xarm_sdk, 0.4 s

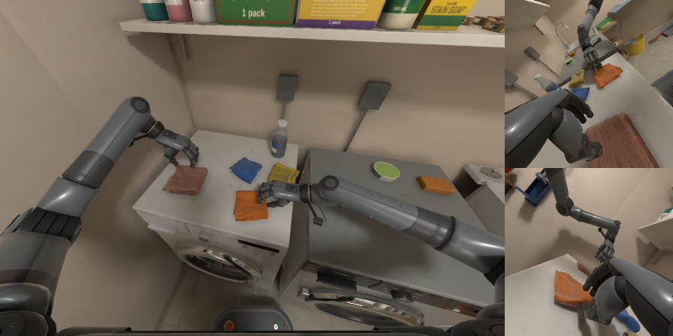R 472 -47 885, 14 56 -82, 21 79 57, 22, tips 17 27 124, 25 66 125, 6 66 124, -14 65 121. L 594 262 967, -1 0 -100, -3 100 0, 46, tips 16 -15 124, 26 -78 125, 6 -78 125, -15 -78 120. Base. Head 0 46. Camera 131 0 1416, 70 0 -72, 0 -100 0
right.set_servo_cartesian([472.2, -47.4, 884.7, 145.0, -0.2, 165.6])
right.set_gripper_position(191)
right.move_thumb(17.0, 27.4, 123.6)
right.move_index(25.2, 65.5, 124.6)
right.move_middle(5.6, 65.5, 124.4)
right.move_ring(-14.2, 65.5, 120.8)
left.set_servo_cartesian([593.7, 261.5, 966.8, 180.0, -0.5, -178.5])
left.set_gripper_position(409)
left.move_thumb(16.5, -15.3, 123.6)
left.move_index(26.4, -77.9, 124.6)
left.move_middle(5.6, -77.9, 125.0)
left.move_ring(-15.4, -78.2, 120.5)
base.move(0.0, 0.0, 0.0)
head.move(0.0, 45.9)

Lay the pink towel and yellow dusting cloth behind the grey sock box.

right.set_servo_cartesian([468.4, -63.9, 898.0, 146.4, 0.0, 165.6])
right.set_gripper_position(196)
right.move_thumb(17.0, 25.7, 123.6)
right.move_index(25.1, 67.9, 124.6)
right.move_middle(5.6, 67.9, 124.4)
right.move_ring(-14.2, 68.4, 120.8)
left.set_servo_cartesian([593.6, 261.4, 967.1, 180.0, -0.5, -178.5])
left.set_gripper_position(410)
left.move_thumb(16.6, -15.5, 123.6)
left.move_index(26.2, -77.8, 124.6)
left.move_middle(5.6, -78.0, 124.9)
left.move_ring(-15.2, -77.9, 120.5)
